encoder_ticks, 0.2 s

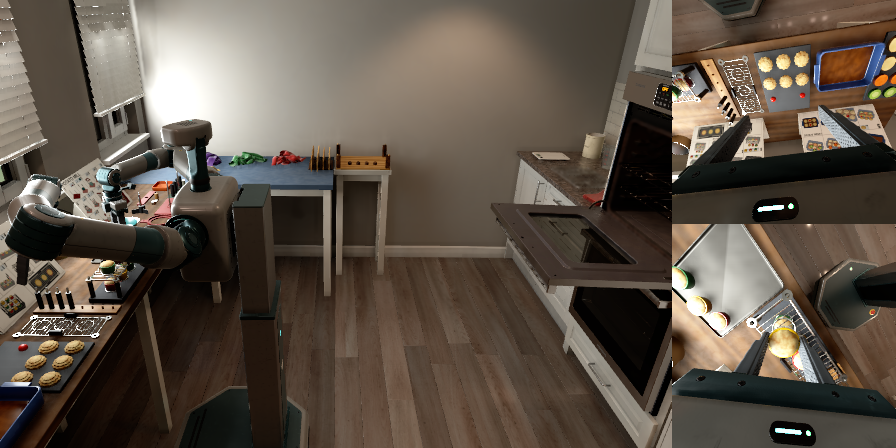R joints 98 59 -94 125 95 -90 22, 486 -295 178, 0 0 -100, -70 72 1, 54. L joints 146 55 -120 132 -74 77 -110, 479 271 356, 33 -1 -94, 1 100 -1, 126. Torso joints 748. Base. Camera -367 1487 1057, -1 -91 -42, -100 1 1
3166,2720,976,3472,3132,1027,2296,54,3709,2672,678,3555,1203,2922,796,126,748,0,0,2048

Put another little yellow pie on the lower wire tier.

3150,2720,969,3476,3114,1039,2299,52,3709,2671,678,3555,1203,2922,797,126,748,0,0,2048
